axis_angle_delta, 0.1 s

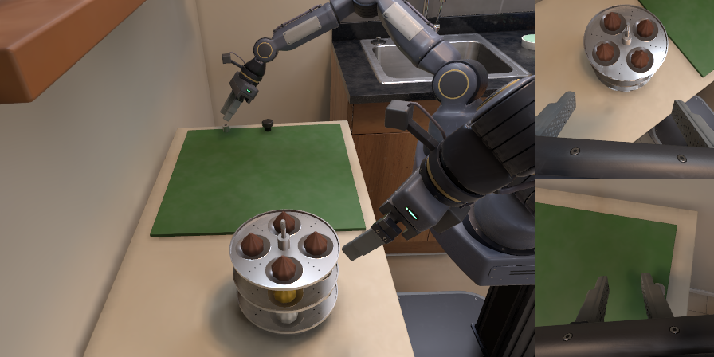R 677 -362 94, 60 18 -78, 29 -96 -1, 36. L 381 369 283, 44 -36 -82, -64 -77 0, 110. Base. Camera 496 783 659, 5 -81 -58, -100 -2 -6

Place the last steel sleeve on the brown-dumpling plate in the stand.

right position: 1.2 -3.9 -0.9; rotation: 0.07 -0.16 -0.98 2.5
left position: 0.0 0.0 0.0; rotation: -0.87 0.50 0.03 0.1
base: 0.0 0.0 0.0
